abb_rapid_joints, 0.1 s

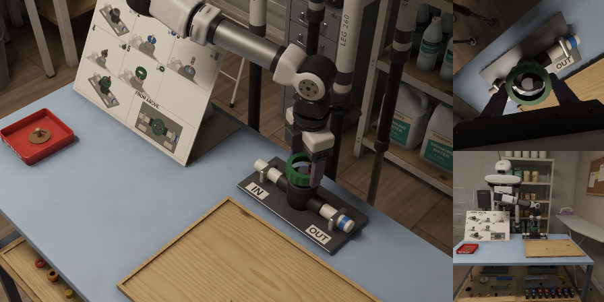R joints 4 103 -98 115 -81 78 -50, 514 354 113, 0 0 -100, 36 93 0, 73. Torso joints 672. Base. Camera 1258 893 1018, -51 -52 -69, -71 70 -1
MoveAbsJ [4.1,103.0,-97.9,114.8,-81.5,77.7,-49.8], vmax, fine, tool0;
g_MoveTo 73.1;
Set_torso [672.2];
Set_base [0.0,0.0,0.0];

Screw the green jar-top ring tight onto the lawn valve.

MoveAbsJ [3.8,101.7,-99.9,114.8,-83.6,76.3,-49.4], vmax, fine, tool0;
g_MoveTo 63.2;
